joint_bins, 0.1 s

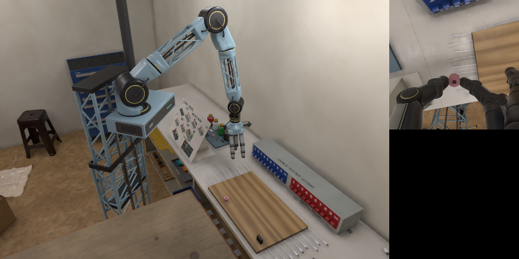R joints -45 53 -9 118 38 13 63, 493 326 186, -1 0 -100, 49 -87 -1, 19, tips 0 -22 176, 30 106 171, 0 20 178, -30 105 171. Torso joints 798. Base. Camera 759 -1016 1156, -30 79 -53, 94 34 -2

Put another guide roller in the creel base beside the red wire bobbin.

116 129 125 124 130 132 137 8 128 128 128 128 128 128 128 128 128 128 128 128 128 128 128 128
